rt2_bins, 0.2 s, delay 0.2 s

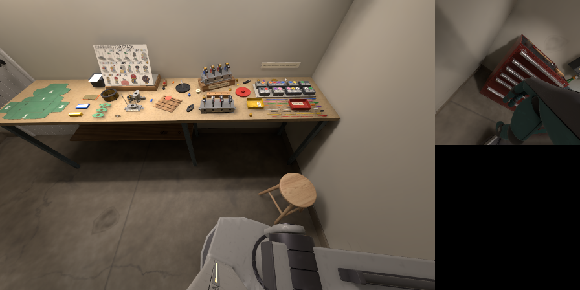R 76 -561 966, 1 0 -100, -98 -20 -1, 40, tips 14 20 122, 24 75 123, 6 75 123, -9 31 79, -19 32 71. Base. Camera 20 194 1643, 54 20 -82, 34 -94 0

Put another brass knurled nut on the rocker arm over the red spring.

0 129 128 114 128 128 128 148 128 128 128 128 128 128 128 128 128 128 128 128 128 128 128 128 128 128
